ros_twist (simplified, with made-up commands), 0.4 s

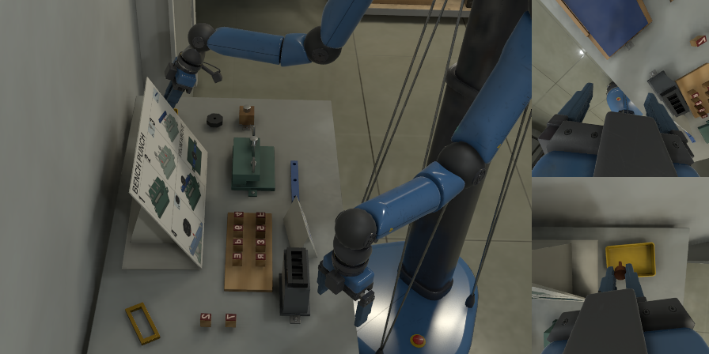R 426 -614 122, 38 -21 -90, -49 -87 0, 20. L 594 215 198, 0 0 -100, 0 -100 0, 94. Base. Camera 1352 772 1430, -50 -52 -69, -75 66 4

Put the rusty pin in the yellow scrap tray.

right_twist: {linear: {x: 0.031, y: -0.081, z: -0.054}, angular: {x: -0.08, y: -0.12, z: -0.46}}
right_gripper: {position: 0.000}
left_twist: {linear: {x: 0.000, y: 0.000, z: 0.000}, angular: {x: 0.00, y: 0.00, z: 0.00}}
left_gripper: {position: 0.094}
cmd_vel: {linear: {x: 0.000, y: 0.000}, angular: {z: 0.000}}
